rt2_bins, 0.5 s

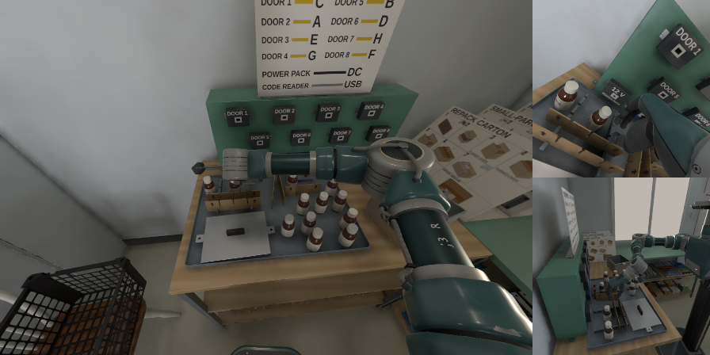R 594 115 133, 16 2 -99, 98 12 16, 12, tips 15 33 124, 23 60 125, 6 60 125, -10 40 66, -21 39 59. Base. Camera 137 2 579, 72 3 -69, 4 -100 0

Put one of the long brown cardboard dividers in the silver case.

0 128 128 117 128 128 129 219 128 128 128 128 128 128 128 128 128 128 128 128 128 128 128 128 128 128
